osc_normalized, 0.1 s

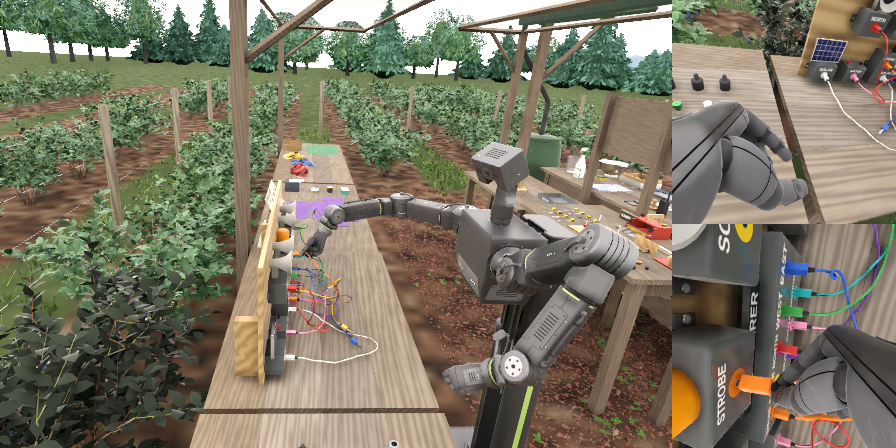R 661 -301 1032, 66 68 -32, -1 -42 -91, 0, tips 10 38 104, 13 46 106, 5 37 54, -8 34 49, -18 33 44. L 269 368 1023, -5 -75 -66, -98 -9 17, 11, tips 13 -23 105, 13 -57 106, 5 -37 62, -9 -33 55, -18 -33 50. Base. Camera 654 1234 1739, -7 -93 -35, -100 6 5

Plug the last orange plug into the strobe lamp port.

[0.004, 0.004, 0.006, 0.000, 0.000, 0.000, 1.00, 0.000, 0.000, 0.000, 0.000, 0.000, 0.000, 0.000, 0.000, 0.000, 0.000, 0.000, 0.000, 0.000, 0.000, 0.000, 0.000, 0.000, 0.000, 0.000, 0.000, 0.000, 0.72, 0.000, 0.000, 0.000, 0.000, 0.000, 0.000, 0.000, 0.000, 0.000, 0.000, 0.000, 0.000, 0.000, 0.000, 0.000, 0.000, 0.000, 0.000]
